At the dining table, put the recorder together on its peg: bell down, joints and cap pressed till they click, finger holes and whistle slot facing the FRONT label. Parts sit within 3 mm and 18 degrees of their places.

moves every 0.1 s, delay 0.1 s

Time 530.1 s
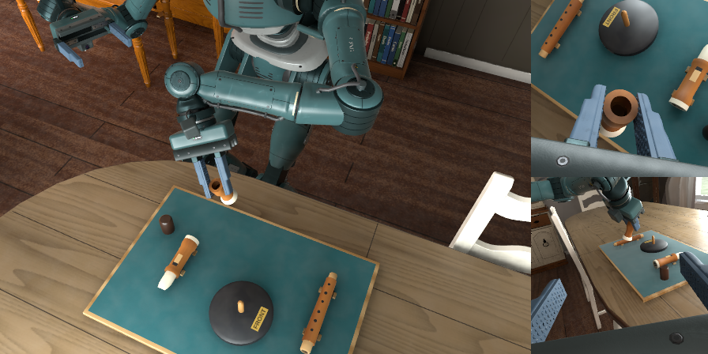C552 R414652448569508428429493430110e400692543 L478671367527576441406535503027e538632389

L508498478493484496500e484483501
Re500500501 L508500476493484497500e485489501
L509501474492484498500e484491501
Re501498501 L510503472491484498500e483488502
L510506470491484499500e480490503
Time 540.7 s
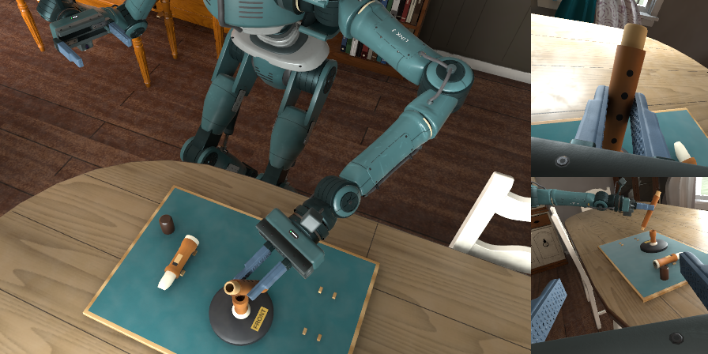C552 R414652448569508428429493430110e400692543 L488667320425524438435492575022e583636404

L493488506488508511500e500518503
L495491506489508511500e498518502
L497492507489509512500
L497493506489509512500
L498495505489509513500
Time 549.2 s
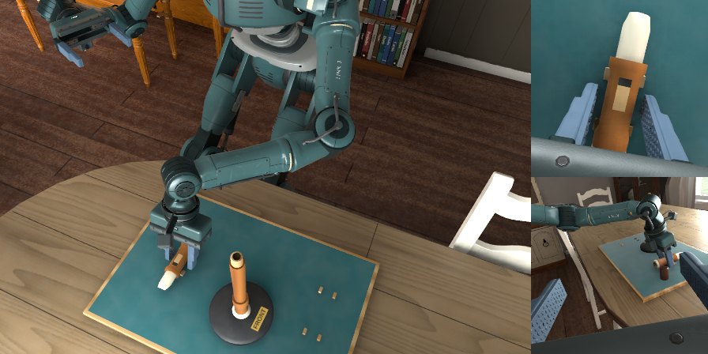C552 R414652448569508428429493430110e400692543 L455708353488596476409499542042e532659396

L500500500500500500467
L500500500
hold
hold
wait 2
L500489500
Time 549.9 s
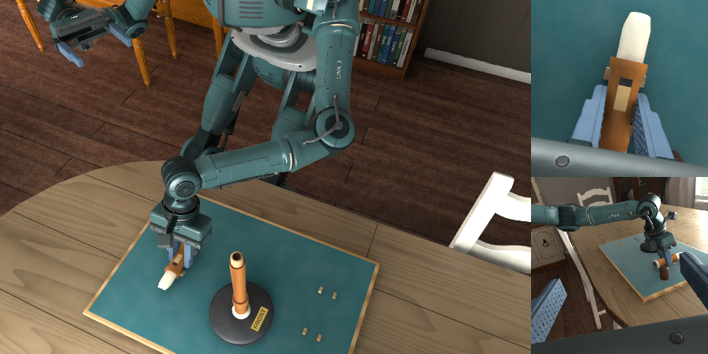C552 R414652448569508428429493430110e400692543 L455708353488596476409499542025e532659396

L500477499499501501500
L499469498495502504500
L500465496491504507500
L503461493488505510500
L505459491487506511500
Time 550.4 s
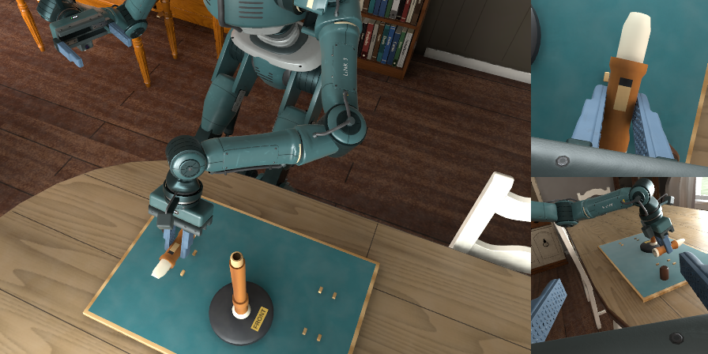C552 R414652448569508428429493430110e400692543 L455694352479592468411496546025e536655394

L508460489487506511500
L510461487488505511500
L512462486488505512500
L513463485487505512500
L515464485487505511500
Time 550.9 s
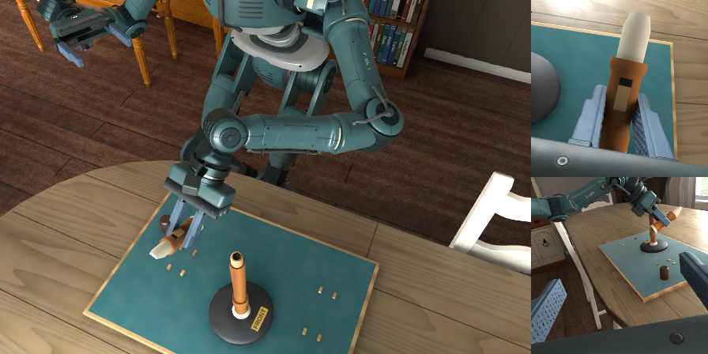C552 R414652448569508428429493430110e400692543 L460672345456575451418489556025e552651394

L516465484487505511500
L517466484487504511500
L518469484487504511500
L518470484486504512500
L518472485486504512500
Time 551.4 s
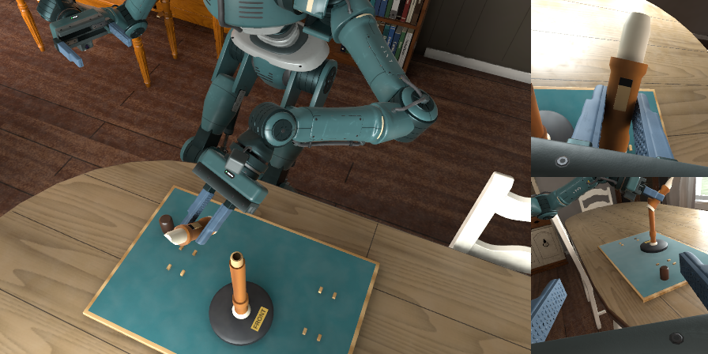C552 R414652448569508428429493430110e400692543 L470653336438550440426488566025e568648398

L517475486487504511500
L516477486487504511500
L515479487486504511500
L515481488486504511500
L513484490486504511500
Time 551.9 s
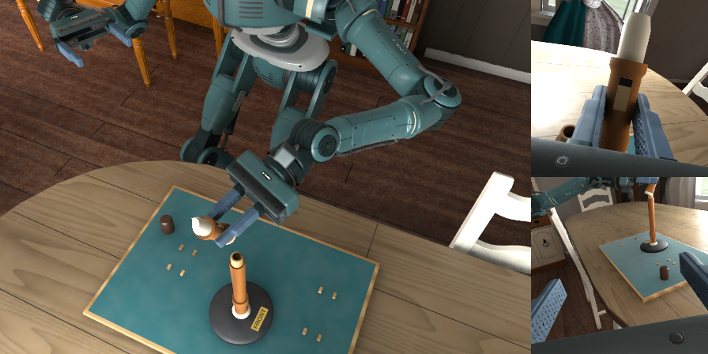C552 R414652448569508428429493430110e400692543 L478641329426519436434490574025e580646404

L512486492486504511500
L510489494486503511500
L508492495486503511500
L504496497486504511500
L503498498487504510500
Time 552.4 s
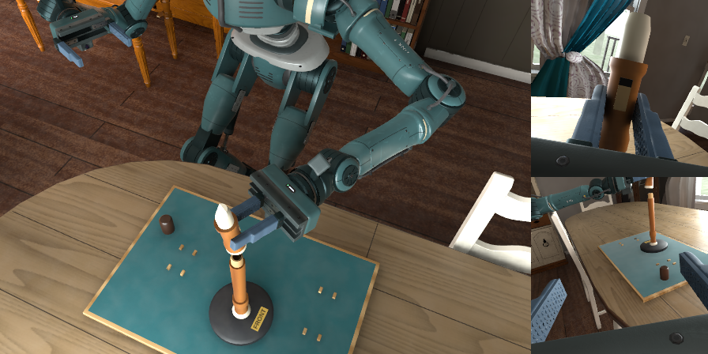C552 R414652448569508428429493430110e400692543 L484635325421486440440496580025e584648408

L502505500491502507500
L500511501
L500508500499500501500
hold
hold
